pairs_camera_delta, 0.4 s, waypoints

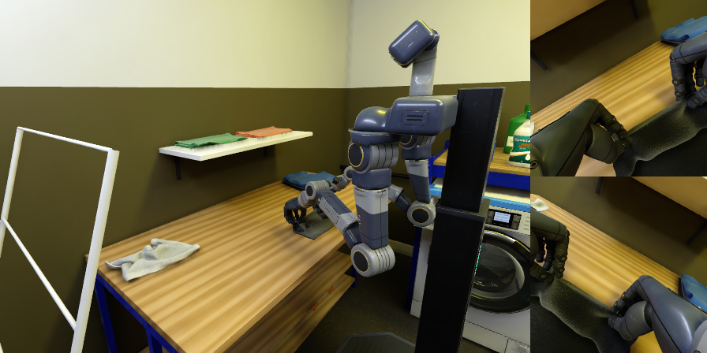R 235 149 1299, -23 95 20, -78 -30 55, 3, tips 16 31 125, 20 48 125, 1 50 127, -13 47 122, -28 49 109. L 136 182 1197, 7 86 51, 69 33 -64, 1, tips 17 -32 124, 21 -48 125, 5 -47 125, -13 -47 122, -28 -49 109. Base. Camera 1354, -3 -96 -28

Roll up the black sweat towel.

R: position x=+11 y=-15 z=-14 rotation rx=+4.7 ry=-0.5 rz=+6.3 grip=-3 thumb thumb_x=+3 thumb_y=+32 thumb_z=-13 index index_x=-1 index_y=-17 index_z=-7 middle middle_x=+3 middle_y=-11 middle_z=-6 little little_x=+0 little_y=+0 little_z=+0 | L: position x=+10 y=-14 z=-15 rotation rx=+5.3 ry=-2.9 rz=+4.8 grip=-1 thumb thumb_x=+2 thumb_y=-29 thumb_z=-12 index index_x=-2 index_y=+16 index_z=-8 middle middle_x=+0 middle_y=+7 middle_z=-4 ring ring_x=+0 ring_y=+0 ring_z=+0
